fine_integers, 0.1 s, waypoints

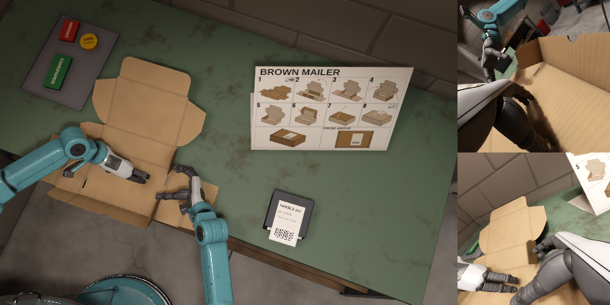R 537 -82 905, -4 90 -44, 95 -9 -28, 88, tips 15 -4 125, 21 99 126, 4 99 126. L 531 61 835, 13 -1 -99, 4 100 -1, 94, tips 15 8 124, 20 -102 125, 2 -101 125. Base. Camera 324 -338 2173, 27 10 -96, 36 -93 0
53656,-8210,90491,-16801,-12710,-7481,8840,1518,-429,12530,2131,9874,12552,440,9948,12554,53068,6136,83504,669,30115,-163,9434,1458,777,12383,2028,-10226,12470,216,-10088,12462,0,0,0

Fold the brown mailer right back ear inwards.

53818,-8232,90453,-16816,-12793,-7418,9099,1529,-642,12480,2139,9986,12526,447,10006,12547,52715,6557,82129,781,30284,136,9099,1555,548,12460,2144,-9949,12590,440,-10023,12543,13,22,-5
